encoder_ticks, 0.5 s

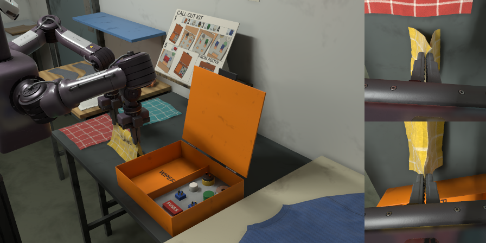R joints 113 42 -119 118 -70 9 -97, 418 -169 891, 0 0 -100, 98 -18 0, 3. L joints 108 15 -113 99 -70 14 73, 451 30 891, 0 1 -100, 98 -17 0, 3. Torso joints 684. Base. Camera -310 -1326 1646, 57 69 -45, 75 -66 -6
3332,2525,695,3387,1246,2146,947,3,3273,2221,765,3176,1251,2204,2878,3,684,0,0,2048

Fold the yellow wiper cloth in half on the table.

3359,2530,711,3388,1222,2179,944,6,3301,2222,774,3174,1238,2234,2874,5,683,0,0,2048
